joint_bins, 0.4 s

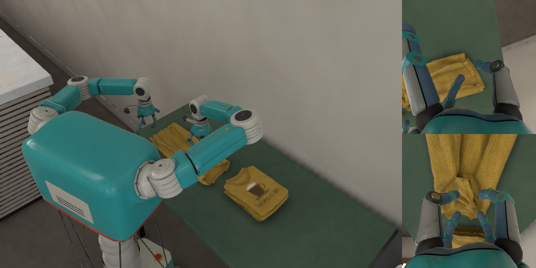R joints 96 51 -93 105 -82 72 -57, 448 -163 905, 0 0 -100, 60 -80 1, 50, tips 0 -31 123, 31 0 123, 0 32 123, -32 0 123. L joints 72 41 -62 100 80 -95 -14, 456 136 887, 0 0 -100, -9 100 0, 29, tips 0 21 123, 96 0 109, 0 -21 123, -96 0 108. Torso joints 405. Base. Camera -476 -714 1929, 64 38 -67, 51 -86 -1

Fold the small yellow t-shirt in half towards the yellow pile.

127 139 127 139 126 127 135 100 128 128 128 128 128 128 128 128 128 128 128 128 132 119 126 121 127 127 123 58 128 128 128 128 128 128 128 128 128 128 128 128 128 130 126 139
